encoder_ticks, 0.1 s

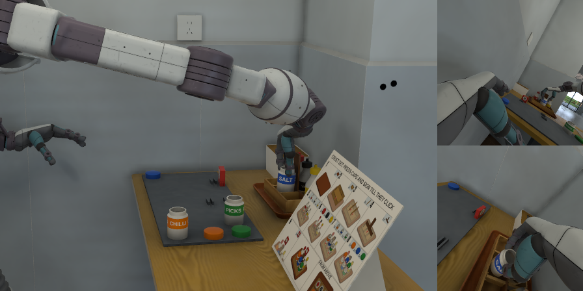R joints 87 52 -89 59 124 -49 -64, 824 -427 117, 2 4 -100, 60 80 5, 35, tips 21 27 153, 33 80 155, 9 85 155. L joints -27 31 -5 133 82 -9 -2, 372 115 136, 35 -85 -38, -92 -25 -29, 119, tips 21 14 152, 30 -130 154, 6 -130 154. Torso joints 532. Base. Camera -663 -1641 672, 68 69 -25, 72 -70 2
3036,2635,1034,2721,3462,1491,1324,35,21,27,153,33,80,155,9,85,155,1742,2397,1989,3566,2985,1944,2022,119,21,14,152,30,-130,154,6,-130,154,532,0,0,2048

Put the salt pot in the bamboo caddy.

3017,2624,1035,2702,3474,1501,1301,20,23,48,148,32,71,152,8,72,150,1741,2400,1987,3566,2991,1948,2017,119,21,14,152,30,-130,154,6,-130,154,533,0,0,2048
